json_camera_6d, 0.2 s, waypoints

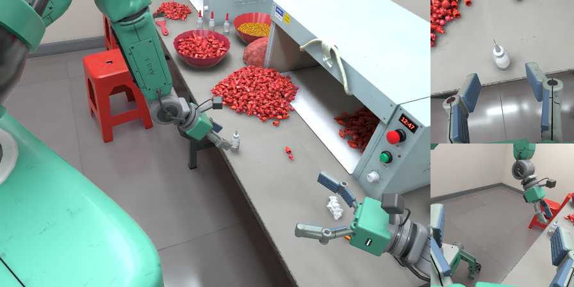R 163 100 588, -87 -33 36, 49 -55 68, 116. L 19 -19 907, 63 33 70, 36 67 -64, 58. Camera 699, 5 -70 -71
{"right": {"position": [0.163, 0.100, 0.588], "rotation": [0.024, -0.771, -0.637, 0.487, -0.547, 0.681], "gripper": 0.116}, "left": {"position": [0.019, -0.019, 0.907], "rotation": [0.686, -0.661, -0.304, 0.365, 0.673, -0.643], "gripper": 0.058}}

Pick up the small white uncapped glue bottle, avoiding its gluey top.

{"right": {"position": [0.163, 0.100, 0.588], "rotation": [0.023, -0.771, -0.637, 0.487, -0.548, 0.680], "gripper": 0.116}, "left": {"position": [0.039, -0.011, 0.926], "rotation": [0.701, -0.652, -0.289, 0.364, 0.675, -0.641], "gripper": 0.058}}
